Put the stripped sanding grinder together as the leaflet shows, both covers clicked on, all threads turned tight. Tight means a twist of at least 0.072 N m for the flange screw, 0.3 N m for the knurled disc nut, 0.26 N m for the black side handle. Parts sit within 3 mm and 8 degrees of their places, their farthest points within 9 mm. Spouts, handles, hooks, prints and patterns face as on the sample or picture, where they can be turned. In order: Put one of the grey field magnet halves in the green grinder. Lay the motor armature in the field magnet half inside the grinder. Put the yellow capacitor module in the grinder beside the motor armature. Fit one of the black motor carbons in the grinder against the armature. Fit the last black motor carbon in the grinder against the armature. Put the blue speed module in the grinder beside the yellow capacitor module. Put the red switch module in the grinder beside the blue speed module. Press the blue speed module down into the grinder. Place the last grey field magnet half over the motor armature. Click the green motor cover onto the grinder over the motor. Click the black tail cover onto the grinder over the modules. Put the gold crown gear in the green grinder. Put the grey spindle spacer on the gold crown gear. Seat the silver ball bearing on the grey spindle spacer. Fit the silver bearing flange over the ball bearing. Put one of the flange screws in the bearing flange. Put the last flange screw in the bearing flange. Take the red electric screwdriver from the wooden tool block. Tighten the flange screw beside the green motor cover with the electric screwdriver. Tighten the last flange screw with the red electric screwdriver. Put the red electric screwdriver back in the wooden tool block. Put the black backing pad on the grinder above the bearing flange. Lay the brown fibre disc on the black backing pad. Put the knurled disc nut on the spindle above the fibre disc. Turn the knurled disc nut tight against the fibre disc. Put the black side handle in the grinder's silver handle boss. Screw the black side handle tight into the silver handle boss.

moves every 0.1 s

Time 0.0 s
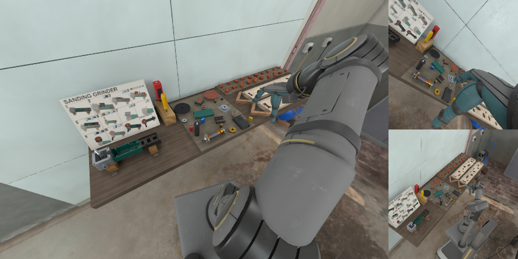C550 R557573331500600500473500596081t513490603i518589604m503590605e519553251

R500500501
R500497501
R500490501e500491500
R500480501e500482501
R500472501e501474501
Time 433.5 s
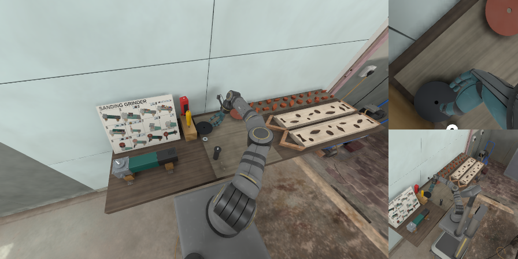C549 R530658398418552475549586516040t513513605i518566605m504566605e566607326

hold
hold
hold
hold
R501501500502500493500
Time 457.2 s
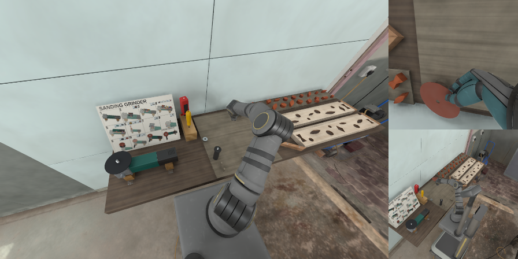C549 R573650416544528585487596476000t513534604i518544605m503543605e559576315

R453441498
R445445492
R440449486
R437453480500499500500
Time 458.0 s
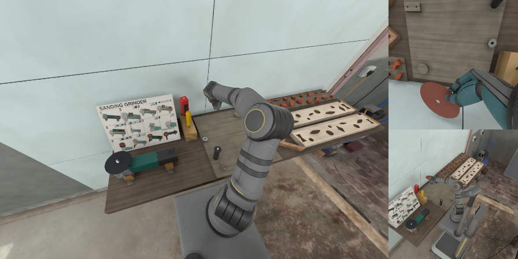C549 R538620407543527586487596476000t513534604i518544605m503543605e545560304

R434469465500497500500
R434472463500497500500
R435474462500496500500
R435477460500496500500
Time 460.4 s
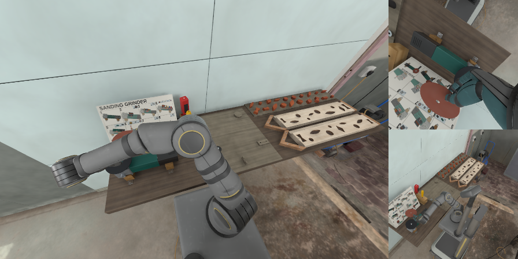C549 R425618321494521598502598479000t513534604i518544605m503542605e498565298

R479535449502481501500
R489532461502483501500
R495527474501486501500
R499518487
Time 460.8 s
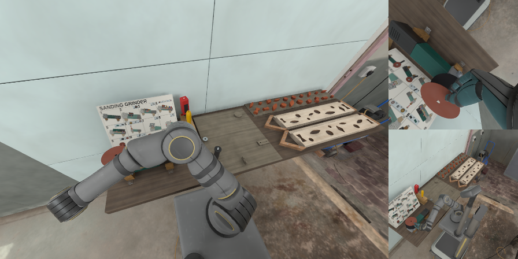C549 R419628308477518596504598483000t513534604i518544605m503542605e493568296

R501510495500495500500
hold
hold
R501500501
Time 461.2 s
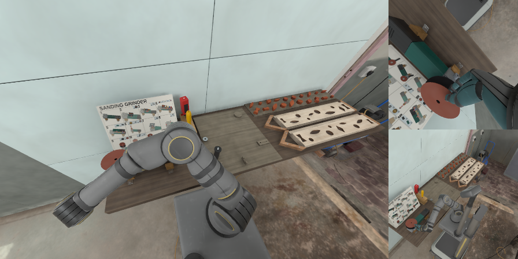C549 R419631306472518594505598483000t513534604i518544605m503542605e493568296

hold
hold
hold
hold
R501499502
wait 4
R501500501501499495500
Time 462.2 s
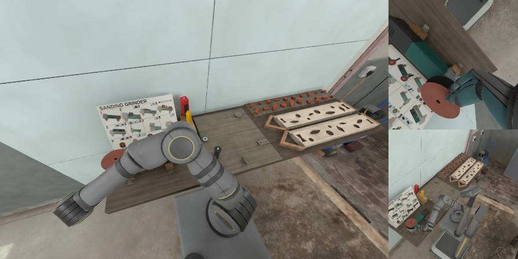C549 R419631307472518594505598483000t513534604i518544605m503542605e493568296

R501500501502498491500
R501503501
R501505501
R501508501
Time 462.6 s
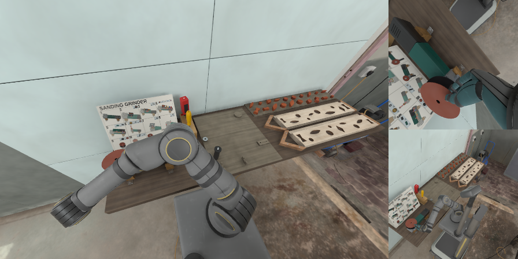C549 R419632307472519594513598485000t513534604i518544605m503542605e492569296

R501508501500500499500
R501507501499500499500
R501506501498500499500
R501504501496500499500
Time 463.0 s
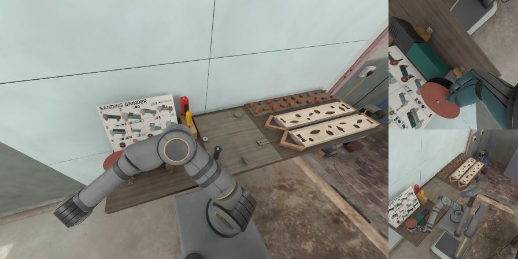C549 R419634307472519594514598484000t513534604i518544605m503542605e491570297

R501502501495500499500
hold
hold
hold
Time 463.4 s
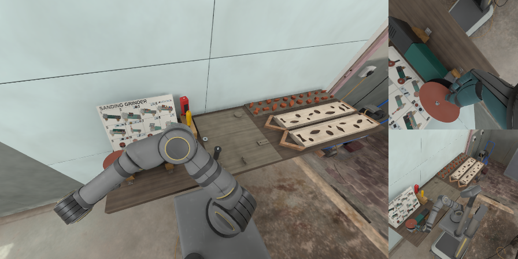C549 R419635307473523593515597480000t513534604i518544605m503542605e491570297

hold
hold
R501499501t500506498i500496499m500498499
R501498501t500499500i500499500m500499500
R501497501i500501500m500501500
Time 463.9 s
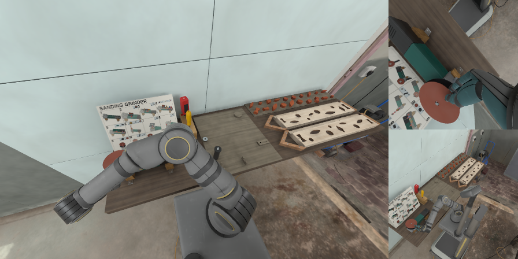C549 R419635307473524593515597480000t513533604i518544606m503542605e491570298

R501496501t500499500i500502500m500502500
R502496500t500499500i500503500m500503500
R502497498t500497500i500503500m500503500
R504498494t500493500i500506500m500509500
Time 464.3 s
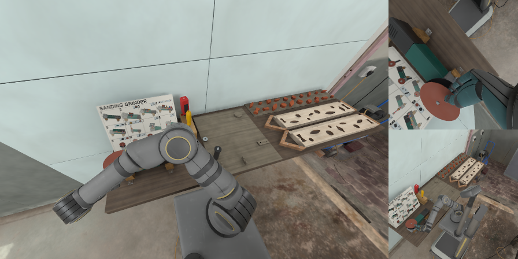C549 R419634306473524593515597480002t513531604i518547606m503545605e492570297

R504500491t500495500
R505501488m500506500
R506502487i500502500
R506502488
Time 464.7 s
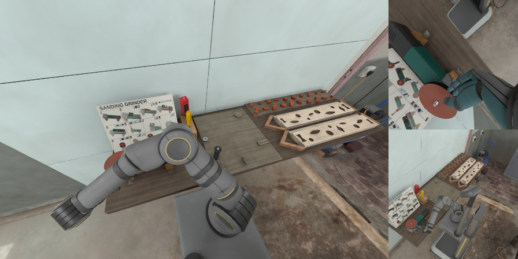C549 R420634303473523593515597480013t513526604i518552606m503553605e491569296

R505501490
R503501494
hold
hold
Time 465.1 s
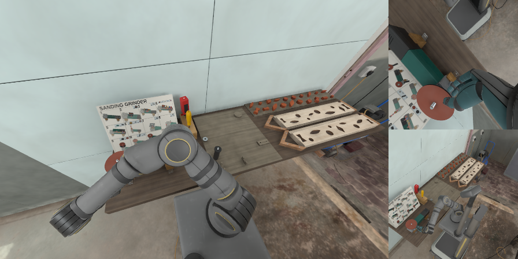C549 R421635301473523593515597480014t513526604i518552605m503553605e491569295

hold
hold
R501491501499498500500
R502482503498496499500t500497500i500503500m500502500
R503475508495490498500t500492500i500508500m500508500
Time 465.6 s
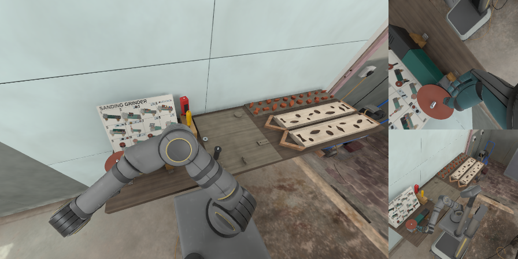C549 R421633300471524593516597479014t513526604i518553605m503553605e492568296

R504474514492485497500t500487500i500513500m500513500e532484513
R506479521489480496500t500488500i500512500m500512500
R509484526488478495500
R512490531488477494500
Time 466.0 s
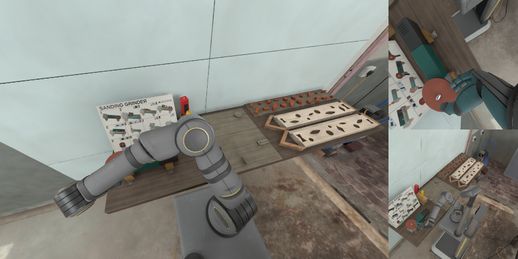C549 R422627305457534584523594474040t513513605i518566606m503566605e503563300

R515495534489476493500t500498500
R519498537489476492500
R523500538490476491500
R527502540490476491500
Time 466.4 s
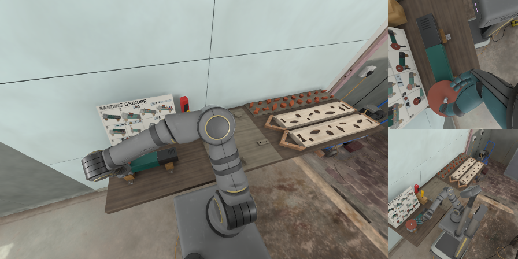C549 R426626315442547566538588471043t513512605i518567606m503567605e515562307

R531503541491476490500e541516531
R534505542491476490500
R537505543492476489500
R540507543493477488500
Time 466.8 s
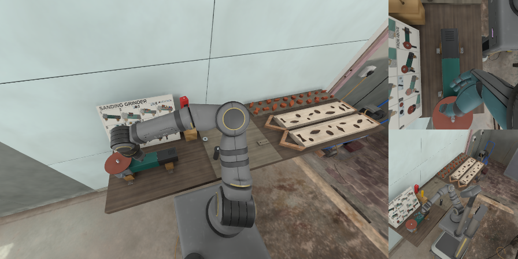C549 R435628326433559545554580474043t513512605i518567606m503567605e528567316

R543507543494477488500
R545508543494477487500
R547509542495476487500
R549509542496476487500
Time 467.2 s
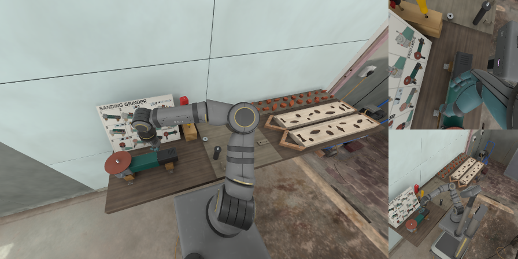C549 R448631339433570525569571484043t513512605i518567606m503567605e538574321

R550510541497476487500
R551509540497476486500
R551510539498476486500
R552510538499476486500
